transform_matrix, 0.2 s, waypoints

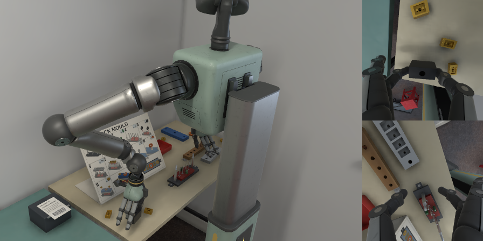R 287 -285 115, -11 -7 -99, -97 23 9, 66, tips 0 -42 145, 23 102 130, 0 41 147, -23 102 129. L 194 242 60, -1 2 -100, 28 -96 -2, 50, tips 0 34 144, 23 -82 144, 0 -33 146, -23 -86 142. Base. Camera -629 968 1018, 58 -68 -44, -73 -68 8
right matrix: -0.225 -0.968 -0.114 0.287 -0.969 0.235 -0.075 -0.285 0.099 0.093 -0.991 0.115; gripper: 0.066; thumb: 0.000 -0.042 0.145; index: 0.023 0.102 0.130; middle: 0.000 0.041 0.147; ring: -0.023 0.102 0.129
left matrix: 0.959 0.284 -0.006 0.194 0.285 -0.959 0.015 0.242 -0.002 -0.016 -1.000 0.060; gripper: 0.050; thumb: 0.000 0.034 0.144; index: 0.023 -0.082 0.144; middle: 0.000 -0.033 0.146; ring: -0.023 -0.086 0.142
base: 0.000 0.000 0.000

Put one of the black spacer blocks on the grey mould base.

right matrix: -0.284 -0.951 -0.119 0.286 -0.951 0.296 -0.094 -0.345 0.125 0.086 -0.988 0.106; gripper: 0.067; thumb: 0.000 -0.043 0.145; index: 0.023 0.103 0.130; ring: -0.023 0.102 0.130
left matrix: 0.908 0.419 -0.010 0.203 0.419 -0.908 0.015 0.207 -0.003 -0.018 -1.000 0.074; gripper: 0.035; thumb: 0.000 0.015 0.139; middle: 0.000 -0.004 0.137; ring: -0.023 -0.089 0.139
